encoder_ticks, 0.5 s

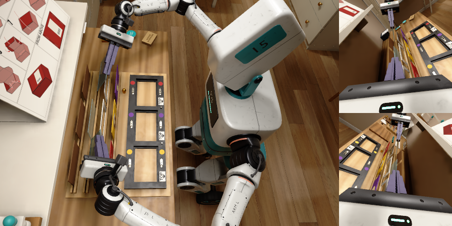R joints 99 58 -87 90 -40 56 -83, 550 -135 205, 24 85 -47, 89 0 46, 2. L joints 112 60 -104 90 -29 54 -91, 547 157 205, 25 -84 -47, -89 -1 -45, 2. Torso joints 215. Base. Camera 400 493 1018, -10 -48 -87, -99 3 10
3175,2712,1062,3073,1589,2687,1106,2,3322,2732,861,3067,1713,2668,1015,2,215,0,0,2048

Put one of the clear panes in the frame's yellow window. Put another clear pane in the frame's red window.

3200,2899,1074,3398,1499,2597,1243,0,3397,2930,858,3395,1566,2588,1181,0,215,0,0,2048
